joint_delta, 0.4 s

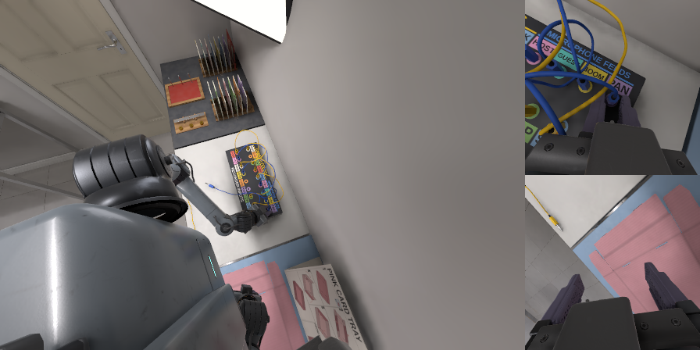R joints -48 14 -32 132 -20 -90 -1, 39 -54 228, -22 17 -96, 78 -57 -28, 94. L joints -8 33 -70 92 51 -41 44, 285 197 72, 63 12 -77, 20 -98 1, 23. Torso joints 705. Head 64 68. Camera 185 51 993, 16 34 -93, 90 -44 0

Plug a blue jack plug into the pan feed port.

R501501499498500501501500 L492516482543540485472506 T501
